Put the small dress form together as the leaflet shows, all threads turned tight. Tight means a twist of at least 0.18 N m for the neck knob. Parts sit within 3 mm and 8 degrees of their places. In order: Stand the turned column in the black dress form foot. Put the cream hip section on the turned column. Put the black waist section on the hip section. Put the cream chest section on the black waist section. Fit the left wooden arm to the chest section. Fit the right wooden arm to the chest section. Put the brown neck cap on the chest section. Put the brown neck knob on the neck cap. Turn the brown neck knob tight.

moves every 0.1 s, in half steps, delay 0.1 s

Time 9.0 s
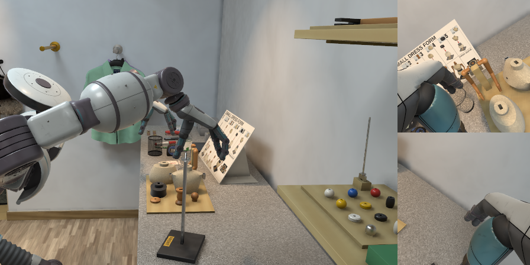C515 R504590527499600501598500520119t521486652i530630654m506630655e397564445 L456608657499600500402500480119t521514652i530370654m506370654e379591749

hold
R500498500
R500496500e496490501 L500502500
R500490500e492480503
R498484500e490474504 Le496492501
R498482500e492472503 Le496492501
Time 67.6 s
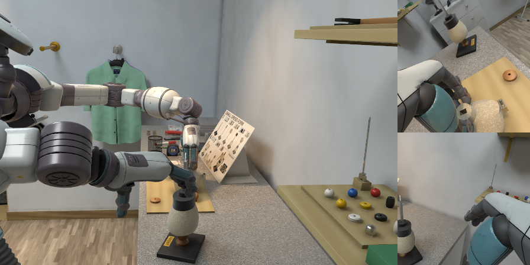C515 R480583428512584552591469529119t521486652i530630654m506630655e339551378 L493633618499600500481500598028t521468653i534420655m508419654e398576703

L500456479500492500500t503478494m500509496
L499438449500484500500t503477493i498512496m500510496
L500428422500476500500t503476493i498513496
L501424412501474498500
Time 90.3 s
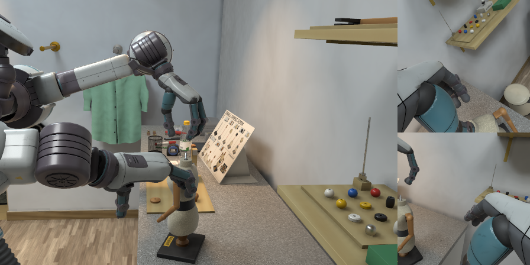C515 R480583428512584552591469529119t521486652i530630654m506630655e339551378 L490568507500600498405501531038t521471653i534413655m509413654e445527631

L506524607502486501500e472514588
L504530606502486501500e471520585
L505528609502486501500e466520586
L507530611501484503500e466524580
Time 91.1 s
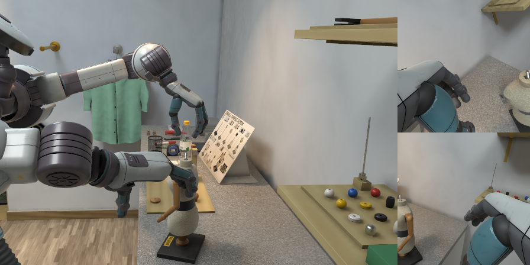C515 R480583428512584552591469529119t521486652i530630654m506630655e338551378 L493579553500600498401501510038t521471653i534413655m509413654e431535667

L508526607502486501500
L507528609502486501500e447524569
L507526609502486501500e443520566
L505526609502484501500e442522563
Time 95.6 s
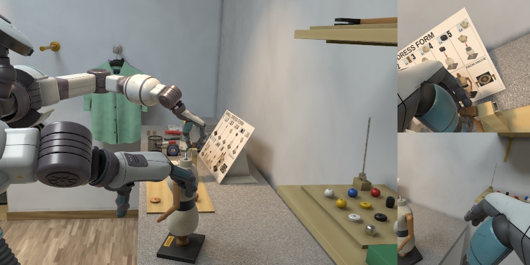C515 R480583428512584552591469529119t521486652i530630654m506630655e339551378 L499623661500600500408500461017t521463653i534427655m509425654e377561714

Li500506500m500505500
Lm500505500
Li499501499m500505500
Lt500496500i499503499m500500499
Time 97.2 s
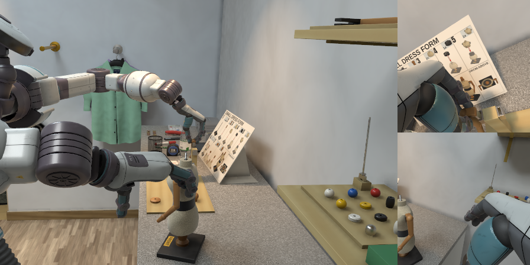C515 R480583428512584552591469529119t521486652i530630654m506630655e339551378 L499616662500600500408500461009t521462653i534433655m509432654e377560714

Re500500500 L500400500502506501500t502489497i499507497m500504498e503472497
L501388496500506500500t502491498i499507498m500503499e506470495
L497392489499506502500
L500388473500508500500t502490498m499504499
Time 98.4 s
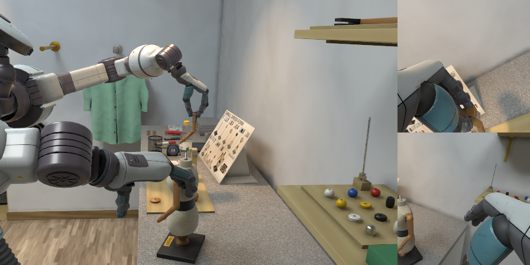C515 R480583428512584552591469529119t521486652i530630654m506630655e339551378 L499578625500600502403500474009t521462653i534433655m509433654e396545703

L500508382499508502500t502490497i498507497m500503498e567482448
L502506383500506500500t502491498i498506498m500502499e566480445
L502504383500506500500i498507498e565480441
L499508384500506500500e567484433
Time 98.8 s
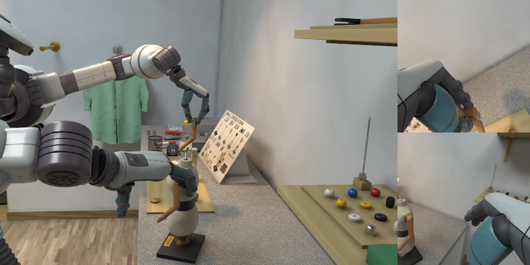C515 R480583428512584552591469529119t521486652i530630654m506630655e339551378 L499579601500600503402501479009t521462653i534433655m509433654e410541693

L499504384500506500500e564482432
L501508385500508500500t503490497m499503498e564484424
L501504385500508500500t503489497m499504498e560486425
L501506385500506500500t503491498m500503499e557484420
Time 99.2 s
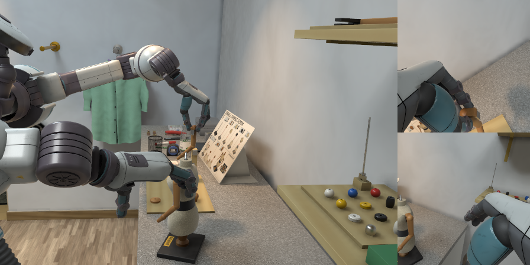C515 R480583428512584552591469529119t521486652i530630654m506630655e339552378 L499581577500600503401500484008t521462653i534433655m509433654e424537678

L498510386500506500500m500502499e554486416
L499506391501506498500
L500506401500506500500
L501506412500506500500
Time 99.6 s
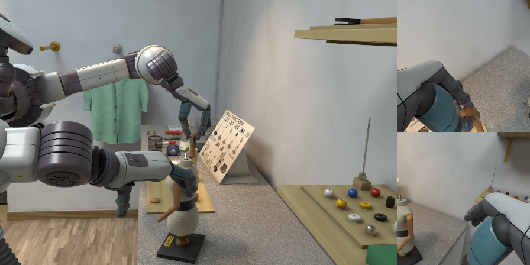C515 R480583428512584552591469529119t521486652i530630654m506630655e339551378 L499582553500600504401501488009t521462653i534433656m509433654e435534660

L501502425e528492438
L500502435499504497500e521490446
L499506449
L500508460
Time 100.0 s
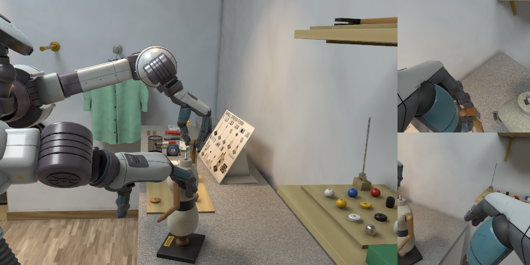C515 R480584428512584552591469529119t521486652i530630654m506630655e339551378 L499583538500600504400501491009t521462653i534433656m509433654e442533647

L501520477500502500500
L501528492
L500522500
hold
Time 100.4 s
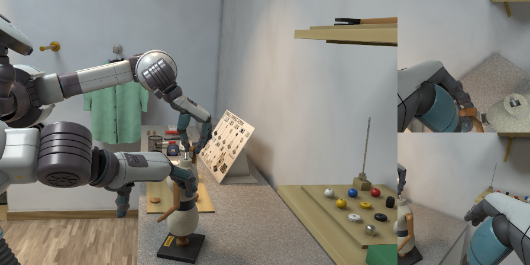C515 R480583428512584552591469529119t521486652i530630654m506630655e339551378 L499588534501600504400501492009t521462653i534433656m509433654e444535642

hold
hold
L498504499499494497500
L500508500497490495500
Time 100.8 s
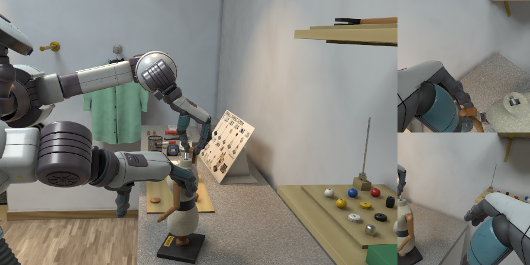C515 R480583428512584552591469529119t521486652i530630654m506630655e339551378 L499588534501600504400501492009t521462653i534433656m509433654e444536642

L500512500497488495500
L499510502497490495500
L497506501
L498502499499498497500
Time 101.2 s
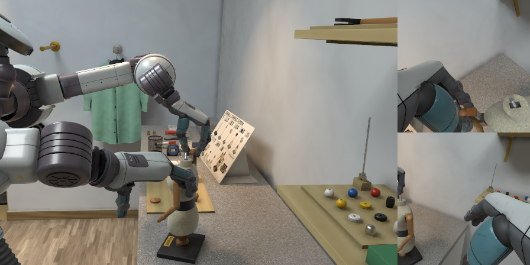C515 R480583428512584552591469529119t521486652i530630654m506630655e339551378 L499590534504600502401505484009t521462653i534433656m509433654e444537642

L500500500500498500500
L500500500e499490497
Le498490499
hold
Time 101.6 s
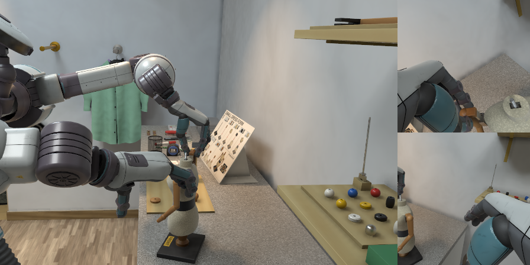C515 R480583428512584552591469529119t521486652i530630654m506630655e339551378 L499590534504600502402505483009t521462653i534433656m509433654e444536642

hold
L500506500
L500512500
L500516500
L500514500501500498500
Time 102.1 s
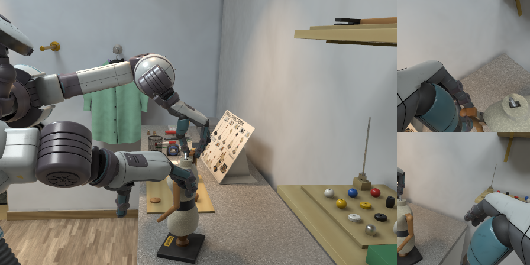C515 R480583428512584552591469529119t521486652i530630654m506630655e339552378 L499591534504600502402505483009t521462653i534433656m509433654e445536642

L500508500
L500502500
hold
Lt503490498i498508497m500501500
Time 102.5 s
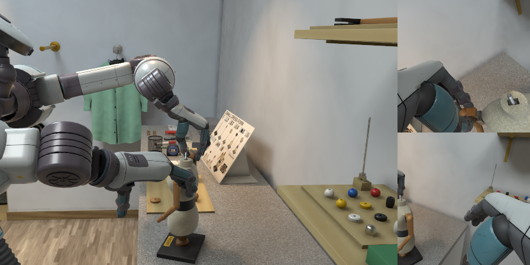C515 R480583428512584552591469529119t521486652i530630654m506630655e339552378 L499593534505600502402506483009t521462653i534433656m509433654e445537642

L500502500
L500508500
L500514500
L500516500
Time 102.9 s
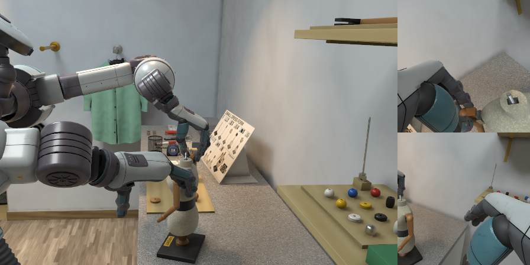C515 R480583428512584552591469529119t521486652i530630654m506630655e339552378 L499594534505600502402506483009t521462653i535433655m509432654e445538642

L500516500
L500510500
Li497509496m500503499
Lt503489497
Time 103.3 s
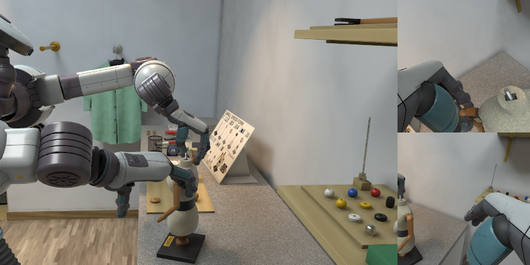C515 R480583428512584552591469529119t521486652i530630654m506630655e339552378 L499597534505600502402506483009t521462653i535433655m509432654e445539642

hold
Lt502492498i498507498m500502499
Lt501497500i500502500m500501500
Lt500501500i501500500m500499500
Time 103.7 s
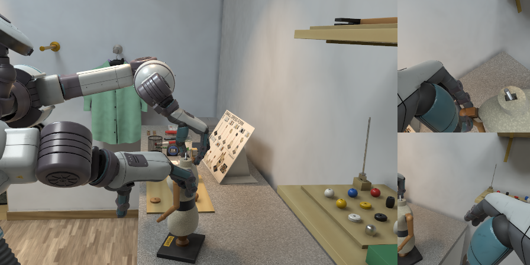C515 R480583428512584552591469529119t521486652i530630654m506630655e339552378 L499597534505600502402506483009t521462653i534433655m509433654e445539642

Li500500499
Lt500501500i499499500m500499500
Lt500501500i499499500m500498500
Lt500503500i500497500m500496500
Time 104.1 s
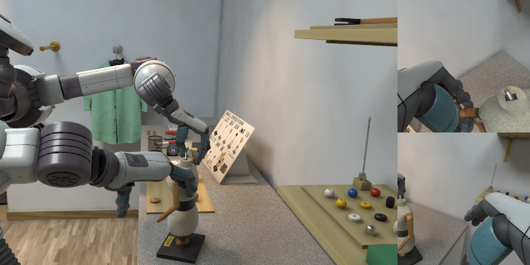C515 R480583428512584552591469529119t521486652i530630654m506630655e339552378 L499597534505600502402506483012t521464654i534431655m509431655e445539642

Lt501506500i500491499m500490500
Lt501508500i500484500m500487500
Lt500508500i499486500m500487500
Lt500504500
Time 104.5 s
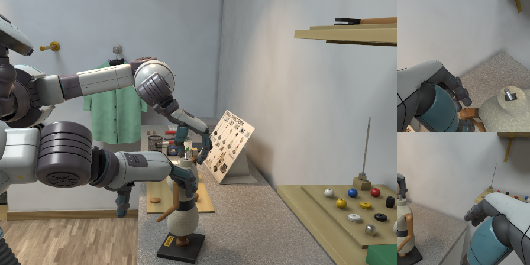C515 R480583428512584552591469529119t521486652i530630654m506630655e339552378 L499597534505600502402506483030t521470654i534420655m509420654e445539642

Lt500500499
Lt500498500
Lt500497500
hold
Lt500498500
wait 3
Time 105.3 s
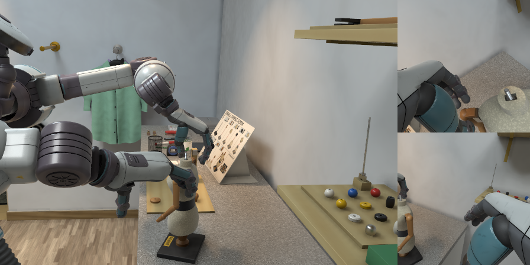C515 R480583428512584552591469529119t521486652i530630654m506630655e339552378 L499597534505600502402506483035t521470653i533415655m509415654e445539642

L500492500
L500480500
L500462500e495476496
L500450500
L500446500
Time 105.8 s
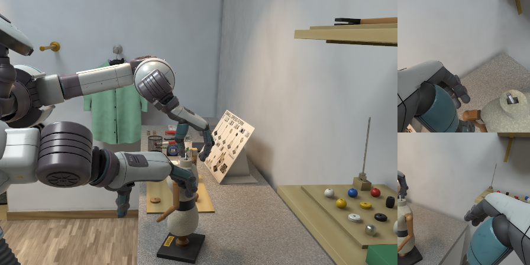C515 R480583428512584552591469529119t521486652i530630654m506630655e339551378 L499593534505600502402505483035t521470653i533415655m509415654e445537642

L498462499
L500478500
hold
hold
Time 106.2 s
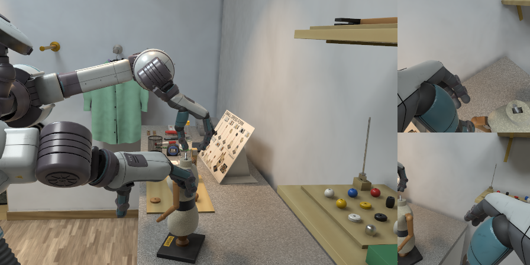C515 R480583428512584552591469529119t521486652i530630654m506630655e339551378 L499584534505600502402506483035t521470653i533415655m509415654e444533641

hold
hold
Lt500504501i500493501m500505497
Lt499518502i496479502m498520483
Lt500531501i494466500m498529463
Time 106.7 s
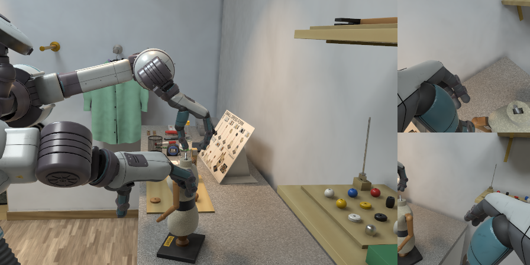C515 R480583428512584552591469529119t521486652i530630654m506630655e339551378 L499584534505600502402506483037t521471654i533411656m509417653e444533641

Lt501536498i490466497m500524449
Lt501529496i493477496m501510461
Li494488497m501502476
Lm501501490
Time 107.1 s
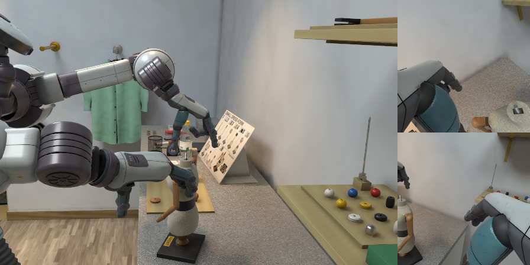C515 R480583428512584552591469529119t521486652i530630654m506630655e339551378 L499584534505600502402506483080t522509653i524374654m508445600e444533641

hold
hold
Lm500500499
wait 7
L495510509500504500500t500495501i500501500
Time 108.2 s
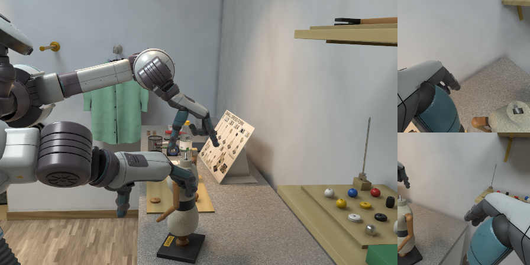C515 R480583428512584552591469529119t521486652i530630654m506630655e339551378 L499584534505600502402506483085t522514652i522371653m509446593e444533641

L487524521499510502500t500490502i500504501
L475544540499516502500t500487502i500507502e482520557
L467558557499522502500t500487501i500509501
L460568565499528502500t500488500i500510501
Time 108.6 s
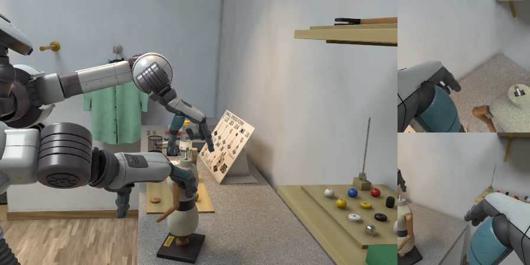C515 R480584428512584552591469529119t521486652i530630654m506630655e339551378 L496590539505600502400505491072t522503653i522376654m509446593e442536648

L457574568499530504500t499490500i499511500
L457574568501528504500t499491499i499510500e453546594
L458572566501528503500t500491495i500511500e448542591
L458572566499528502500t501489488i500511495e443544587
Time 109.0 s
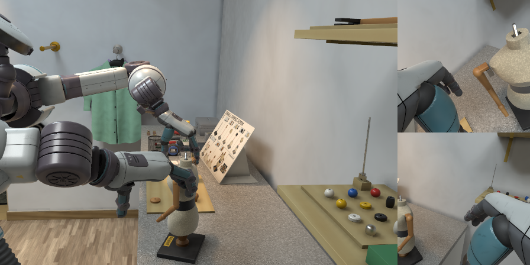C515 R480583428512584552591469529119t521486652i530630654m506630655e339551378 L487605553503600502401503512052t521490653i521390655m509446593e434545667

L458574566499530504500t502489483i501511489e437546587
L457574568499530504500t502493487i502510484e433544579
L457572568499528504500t502496490i503507487e427538578
L458574566499528504500t501498496i502503492e427538571
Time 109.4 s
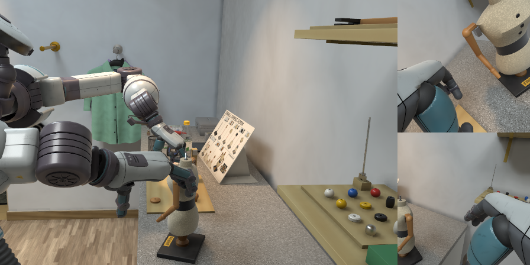C515 R480583428512584552591469529119t521486652i530630654m506630655e339552377 L478621567502600501406502533032t524478637i523405642m509446593e421554685

L460572565499528504500t500497497i500499501e424534568
L462570561501528503500t500495499i499501503m500500498e429532559
L465560556499524502500t500501502i500501499m500500499e434520548
L467556550499522502500t500498502i501506496m500500498e441518540
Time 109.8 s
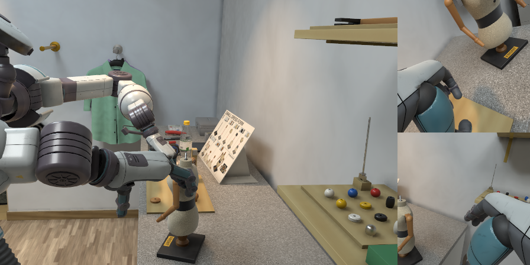C515 R480583428512584552591469529119t521486652i530630654m506630655e339551378 L469635580501600501414500551027t524474633i524406640m509446592e406562698

L473550544499518502500t500494500i502510494m500500496
L481550534501514503500t501488498i502512496
L486554523501510503500t500503498i500497499m500500502
L495546509i499492501
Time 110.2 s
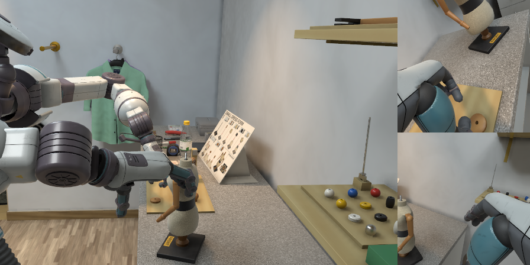C515 R480583428512584552591469529119t521486652i530630654m506630655e339552378 L464646588499600501421499561015t525467634i526417634m509446588e396565705

L499538504m500500504
L500522500
hold
hold
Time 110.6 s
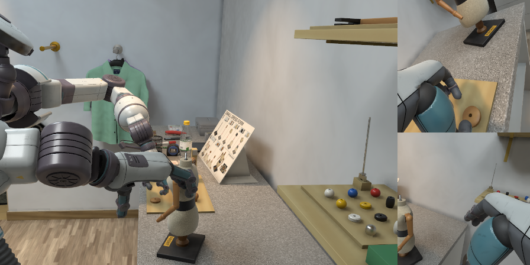C515 R480583428512584552591469529119t521486652i530630654m506630655e339552378 L464653589499600501422499562028t524476633i525408635m509446593e395568706

L500500500
L500502500
L500512500
L500522500
L500530500
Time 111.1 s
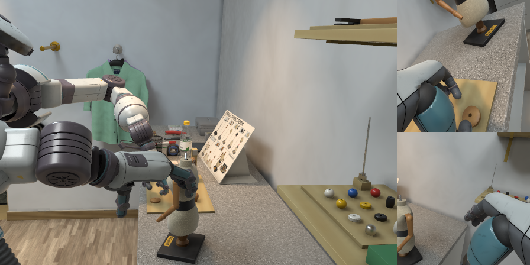C515 R480583428512584552591469529119t521486652i530630654m506630655e339551378 L464653589499600501422499562028t524476633i525408635m509446593e395569705

L502532501e505508497
L500528500e506506495
L500522500e505504497
hold
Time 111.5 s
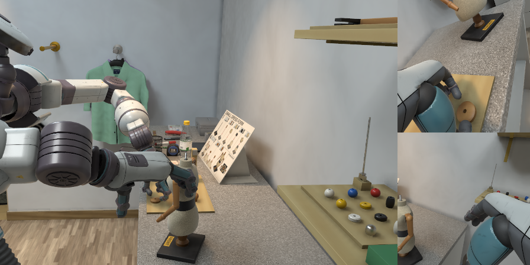C515 R480583428512584552591469529119t521486652i530630654m506630655e339551378 L464659589499600501422499562028t524476633i525408635m509446593e396571705

L500506500
hold
L500500500t500499500i500502500
Lt500496500i500505500
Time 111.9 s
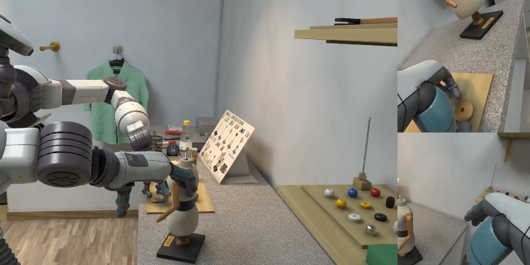C515 R480583428512584552591469529119t521486652i530630654m506630655e339552378 L464661589499600501422499562028t524476633i525408635m509446593e397571704

hold
Lt500495500i501505500
Li501505500
Lt500497500i501505500
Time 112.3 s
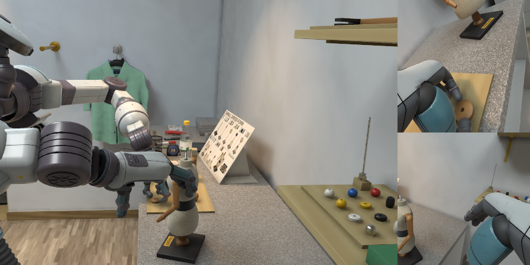C515 R480583428512584552591469529119t521486652i530630654m506630655e339552378 L464661589499600501422499562021t524471633i525414635m509446593e397571704

Lt500498500i500505500
Lt500500499i500501499
Lt500498499i500503499m500500496
hold
Lt500496499i500504499
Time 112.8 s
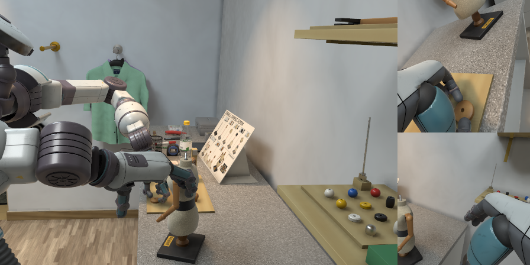C515 R480583428512584552591469529119t521486652i530630654m506630655e339552378 L464661589499600501422499562020t524471633i525416635m509446592e397571704

Li501505499m500500496
Lt500497499m500500496
Lm500500496
Lm500500496
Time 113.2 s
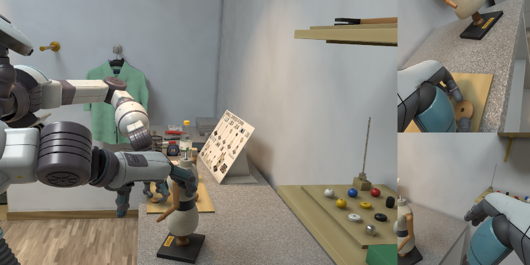C515 R480583428512584552591469529119t521486652i530630654m506630655e339552378 L464661589499600501422499562019t524470634i525415636m509446586e397571705

hold
L500494500m500499497
L500488500
L500480500
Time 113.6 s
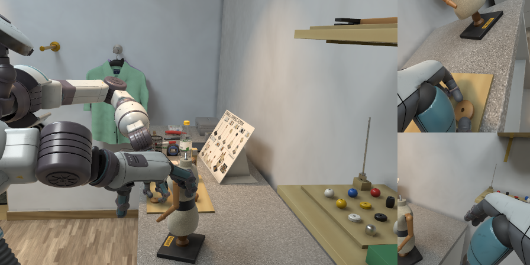C515 R480583428512584552591469529119t521486652i530630654m506630655e339552378 L464661589499600501422499562019t524470634i526415636m509445582e396571705

L500472500
L500448500500496500500
L500424500500492500500
L501404498499490502500e489464509
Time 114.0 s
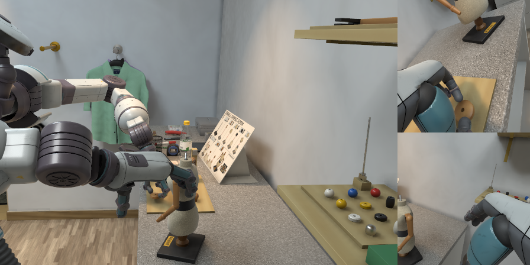C515 R480583428512584552591469529119t521486652i530630654m506630655e339552378 L464654589499600501421499562020t524470634i526415636m509445581e395569705

L501394498499490502500e492458504
L503390490500490500500e500458500
L505394483500488500500e514462490
L513398464500488500500e534462477
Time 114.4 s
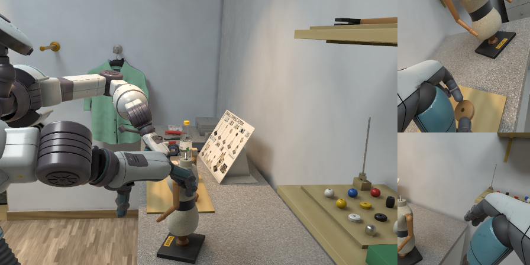C515 R480583428512584552591469529119t521486652i530630654m506630655e339551378 L464633589499600500417499556020t524470634i526415636m509445581e393561706

L520404450502488501500e553456466
L528418433502488501500
L532432420502488501500
L535442410500490500500
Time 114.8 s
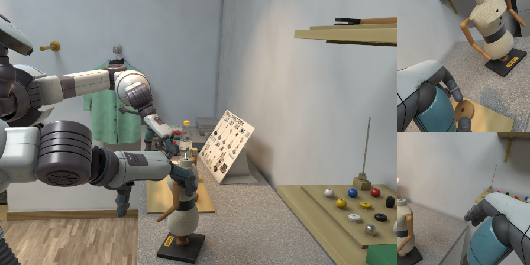C515 R480583428512584552591469529119t521486652i530630654m506630655e339551378 L468613579499600501412499548020t524470634i526415636m509445581e403553700

L535448408500490500500e582456421
L535452408500488500500
L536448407501488498500
L534450406501490498500e567460408
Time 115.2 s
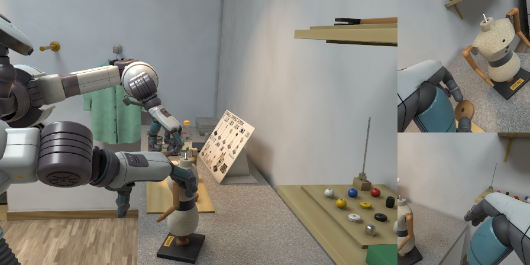C515 R480583428512584552591469529119t521486652i530630654m506630655e339551378 L475602561498600501409498541020t524470634i526415636m509445581e421544683

L536450407500490500500e559456407
L536450407498490499500
L534454408498490499500
L534452412501490498500
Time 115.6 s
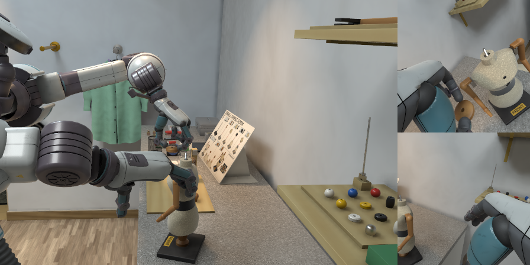C515 R480583428512584552591469529119t521486652i530630654m506630655e339550378 L482592541498600501406498534020t524470634i526415636m509445581e434536664

L532454418501490498500e535466410
L528460425501492498500e526466418
L523466434501492498500e521474429
L520464443499494497500e514474437
